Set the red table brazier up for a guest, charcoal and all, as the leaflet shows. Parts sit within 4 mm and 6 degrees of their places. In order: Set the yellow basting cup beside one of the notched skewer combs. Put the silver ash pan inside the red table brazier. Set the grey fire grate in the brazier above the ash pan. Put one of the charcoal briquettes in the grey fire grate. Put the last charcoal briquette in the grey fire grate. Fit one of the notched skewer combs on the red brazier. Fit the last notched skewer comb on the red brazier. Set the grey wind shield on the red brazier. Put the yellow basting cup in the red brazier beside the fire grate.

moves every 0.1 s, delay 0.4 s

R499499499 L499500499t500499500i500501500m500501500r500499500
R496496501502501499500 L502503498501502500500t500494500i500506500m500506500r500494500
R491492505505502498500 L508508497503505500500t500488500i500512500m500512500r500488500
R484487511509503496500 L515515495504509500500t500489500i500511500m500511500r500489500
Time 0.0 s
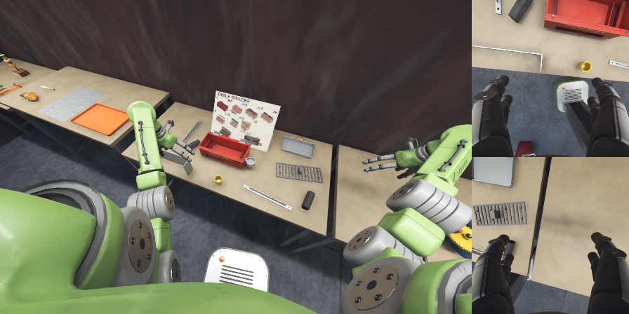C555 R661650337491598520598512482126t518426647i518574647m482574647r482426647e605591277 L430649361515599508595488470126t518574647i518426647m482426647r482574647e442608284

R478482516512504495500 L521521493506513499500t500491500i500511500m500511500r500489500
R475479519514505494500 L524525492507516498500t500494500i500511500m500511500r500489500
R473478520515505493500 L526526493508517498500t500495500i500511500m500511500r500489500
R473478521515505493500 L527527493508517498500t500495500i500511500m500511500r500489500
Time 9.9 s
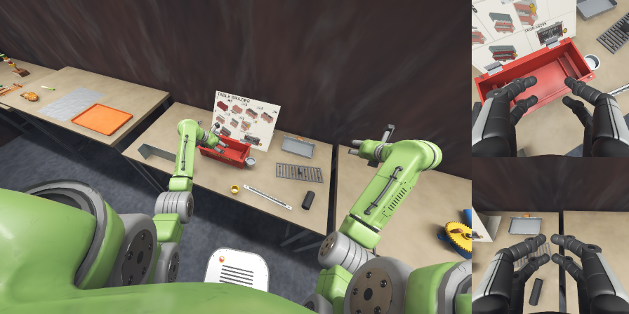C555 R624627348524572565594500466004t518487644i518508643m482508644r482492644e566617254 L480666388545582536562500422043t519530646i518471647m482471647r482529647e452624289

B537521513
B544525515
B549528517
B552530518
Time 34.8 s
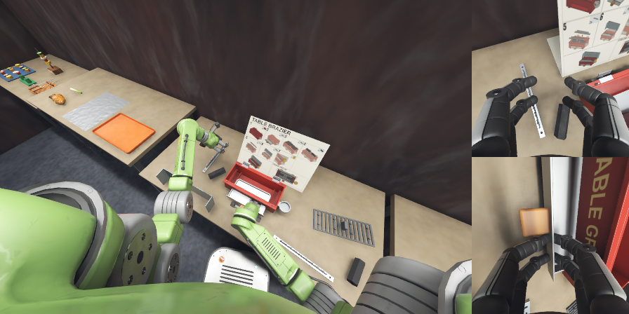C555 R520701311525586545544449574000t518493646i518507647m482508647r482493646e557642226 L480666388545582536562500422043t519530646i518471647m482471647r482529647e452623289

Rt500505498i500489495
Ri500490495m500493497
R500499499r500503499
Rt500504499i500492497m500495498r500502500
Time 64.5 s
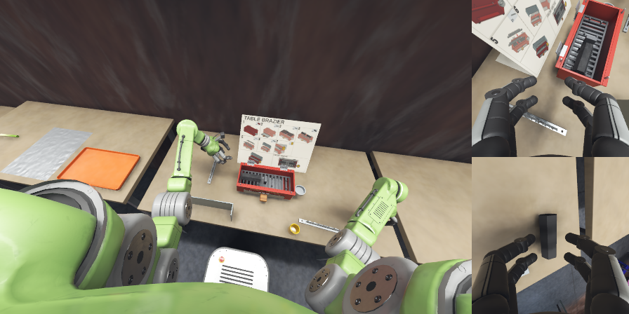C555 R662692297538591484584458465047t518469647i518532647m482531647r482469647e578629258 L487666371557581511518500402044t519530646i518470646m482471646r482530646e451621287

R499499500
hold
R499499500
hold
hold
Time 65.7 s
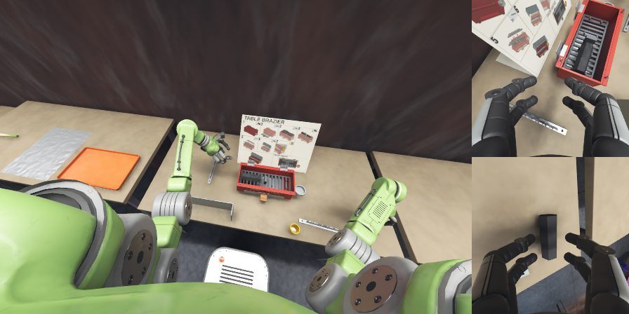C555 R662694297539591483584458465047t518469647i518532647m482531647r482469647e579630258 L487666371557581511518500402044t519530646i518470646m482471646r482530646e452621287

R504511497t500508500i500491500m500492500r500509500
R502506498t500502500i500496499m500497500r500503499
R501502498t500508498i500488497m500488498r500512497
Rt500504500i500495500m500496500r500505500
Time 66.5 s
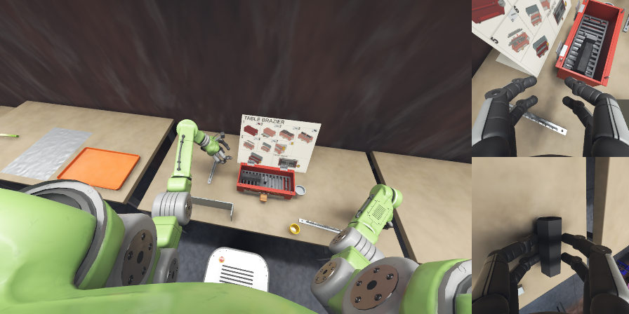C555 R666704295539591483584458465033t518475646i518524646m482524646r482475646e582630259 L487666371557581511518500402044t519530646i518470646m482471646r482530646e452621287

Rm500475490r500525490
Rt500517494i500475490r500525490
hold
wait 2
R499498499
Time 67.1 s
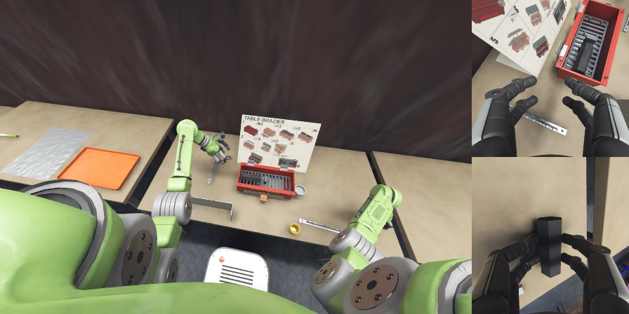C555 R666704295539591484584458465030t519477646i518523646m482523646r482477646e582630259 L487666371557581511518500402044t519530646i518470646m482471646r482530646e451621287

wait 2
R499493499
R499487499
R498478500500498500500
R495472501501495501500
R492465502501491501500
R488462503500487502500
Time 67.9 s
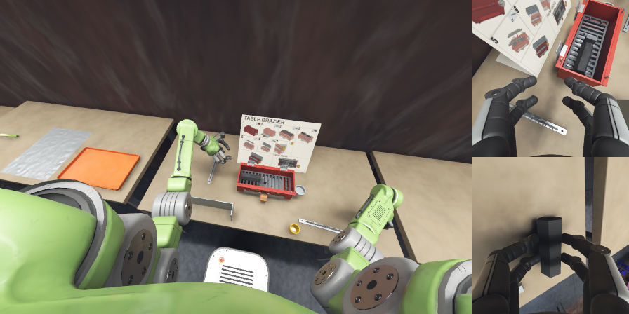C555 R666701295539591484584458465030t519477646i518523646m482523646r482477646e581630259 L487666371557581511518500402044t519530646i518470646m482471646r482530646e451621287

R484462505500484503500
R481465506500482503500
R474472509500482504500
R468481513500482504500
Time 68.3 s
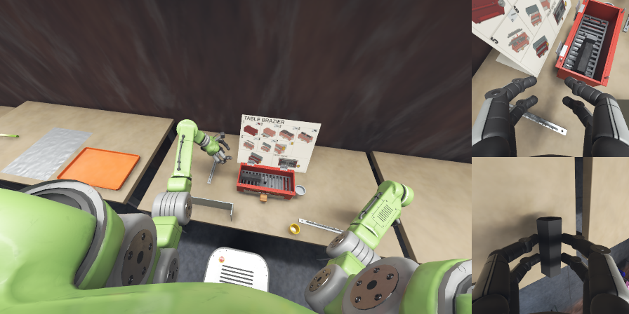C555 R663688296539591489588459475030t519477646i518523646m482523646r482477646e577629256 L487666371557581511518500402044t519530646i518470646m482471646r482530646e451621287

R461489516500482504500
R457494518500481504500
R456496518499481504500
R456497518499482504500
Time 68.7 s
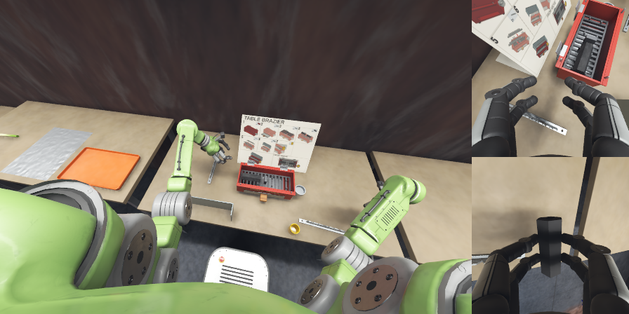C555 R653676301536593500593464499030t519477646i518523646m482523646r482477646e571628252 L487666371557581511518500402044t519530646i518470646m482471646r482530646e452621288

R455496519499482504500
R455496519499481504500
R455497518498481504500
R455497519498481504500
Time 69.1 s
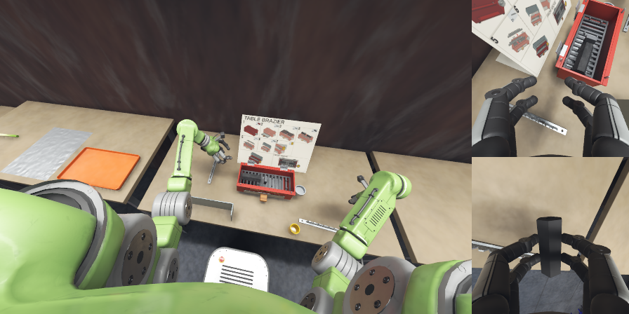C555 R638674308532595507592467521030t519477646i518523646m482523646r482477646e565629250 L487666371557581511518500402044t519530646i518470646m482471646r482530646e452621287

R456497519498482503500
R456496519498482503500
R455497518498481504500
R456496519498481504500
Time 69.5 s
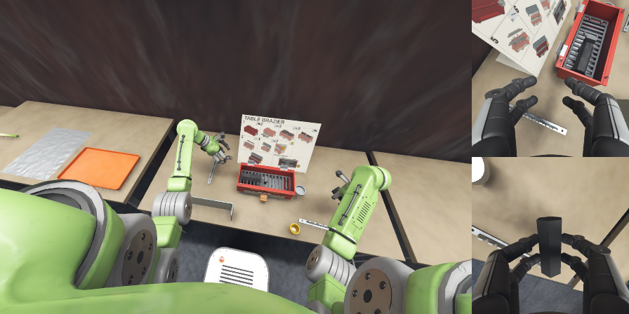C555 R617673317524596513583473548030t519477646i518523646m482523646r482477646e559628247 L487666371557581511518500402044t519530646i518470646m482471646r482530646e452621288

R456497519497481503500
R456496519497482503500
R456496519497482503500
R456496519498482502500
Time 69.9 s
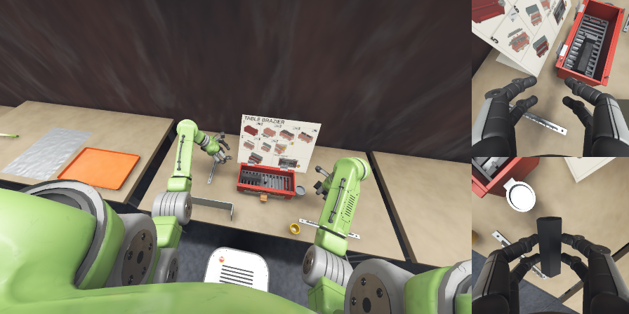C555 R599672326516598515568478570030t519477646i518523646m482523646r482477646e556627248 L487666371557581511518500402044t519530646i518470646m482471646r482530646e452621287

R456497518498481502500
R457498518497482502500
R459504517497483502500
R463510516497485501500
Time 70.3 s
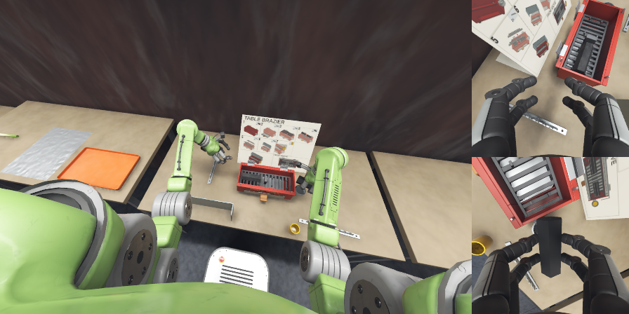C555 R580670334509599514548483586030t519477646i518523646m482523646r482477646e554625252 L487666371557581511518500402044t519530646i518470646m482471646r482530646e452621287

R472513512498489501500
R481512508499492501500
R490508503 L500499498
hold
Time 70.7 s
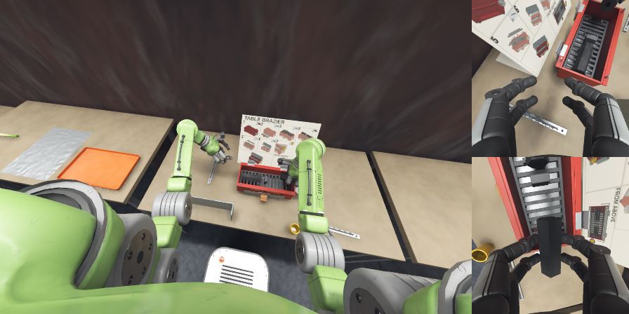C555 R563672342505599511526488596030t519477646i518523646m482523646r482477646e552624259 L487666371557581511518500402044t519530646i518470646m482471646r482530646e452621287

hold
hold
hold
hold
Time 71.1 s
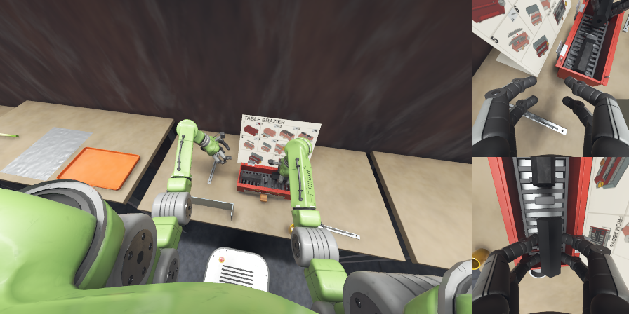C555 R558676344503599510519489598030t519477646i518523646m482523646r482477646e551624261 L487666371557581511518500402044t519530646i518470646m482471646r482530646e452621287

hold
R501500499
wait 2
Ri501475490m501476491r501526489
hold
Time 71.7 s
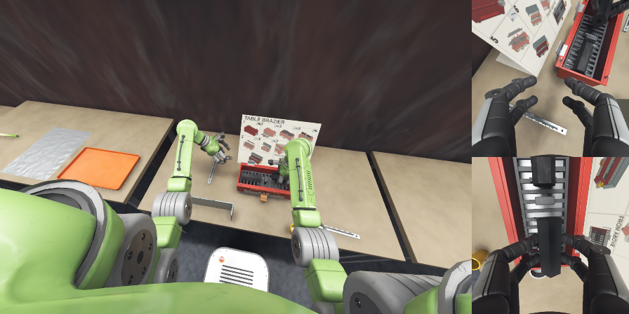C555 R558676344503599510519489598030t519477646i518523646m482523646r482477646e551625261 L487666371557581511518500402044t519530646i518470646m482471646r482530646e452621287

R500500499
R500503499
R500507498500500501500
R500511498
R500514498
R500515499
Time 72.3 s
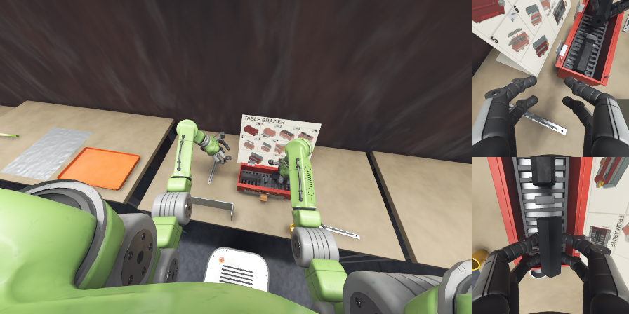C555 R558676344503599510519489598030t518477646i518523646m482523646r482477646e551625261 L487666371557581511518500402044t519530646i518470646m482471646r482530646e452621287

R500514499
R500513499
R500510499
R500507499
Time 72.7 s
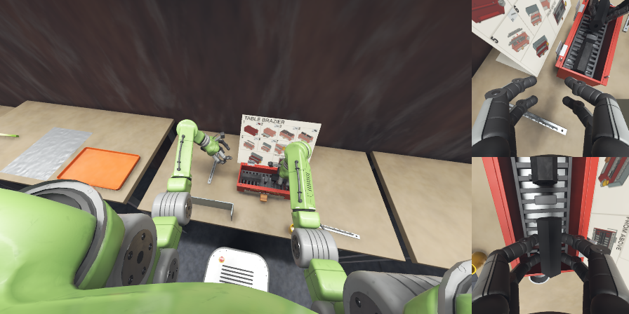C555 R558682344502599510519490598030t518477646i518523646m482523646r482477646e551627261 L487666371557581511518500402044t519530646i518470646m482471646r482530646e452621287

R500503499
hold
hold
R500500499t500512496i501481493m501481494r501520493
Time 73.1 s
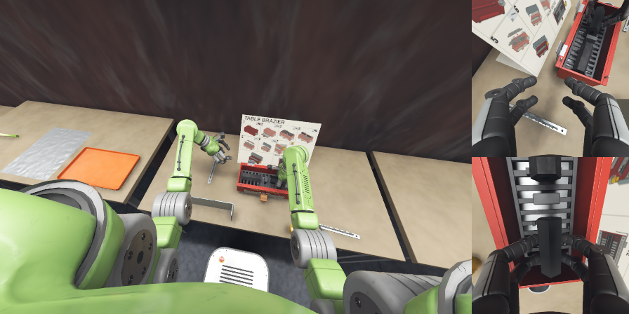C555 R558687344502599510519490598030t518477646i518523646m482523646r482477646e551628260 L487666371557581511518500402044t519530646i518470646m482471646r482530646e452621287

R500501499t500504499i500493498m500493498r500507498
Rt500499500i500501500m500501500r500499500
Rt500499500i500501500m500501500r500499500
Rt500498500i500501500m500501500r500499500
Rt500498500i500502500m500502500r500498500 Lt500498500i500502500m500502500r500498500
R500499499498500500500t500497500i500503500m500503500r500497500 L499501500500497501500t500492500i500507500m500508500r500492500
R500497499496500501500t500498500i500502500m500502500 L496504501499493502500t500488500i500511500m500511500r500489500
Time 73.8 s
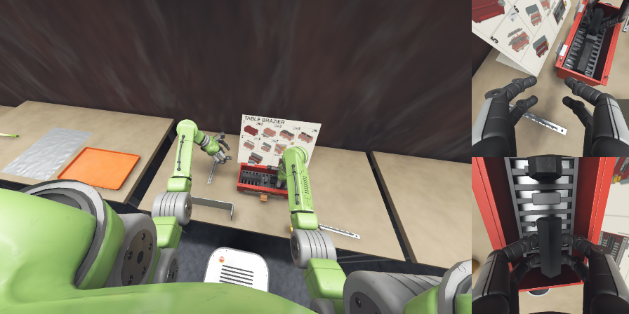C555 R558688344502599510519489598034t518475646i518525646m482525646r482475646e551628261 L487666371557581511518500402044t519530646i518470646m482471646r482530646e452621287

R500493499495500501500r500499500 L494507502499489503500t500489500i500511500m500511500r500489500
R501490499494500501500t500501500 L493509503499486504500t500497499i500504499m500504499r500496499
R504484498495501502500t500501500i500501500m500501500r500499500 L492511504498485505500t500492497i500512496m500513496r500488496
R508480497497503503500t500499500i500502500 L492511505498484505500t500499501i500503501m500502501r500498501
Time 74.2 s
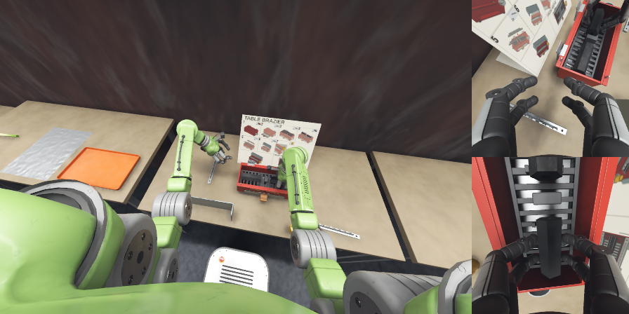C555 R558688344502600508519491598039t518472646i518527646m482527646r482473646e551627262 L487666371556582512521500402034t519525646i518474646m482475646r482525646e452621286

R517481495500506504500m500502500 L491511505498483505500t500496499i500505499m500505499r500495499
R526484493501510506500r500499500 L491511504498483505500t500502501i500497502m500496502r500503502
R535488492502513508500t500499501 L491511504497483505500
R540491491503515509500 L492511504497483505500t500502501
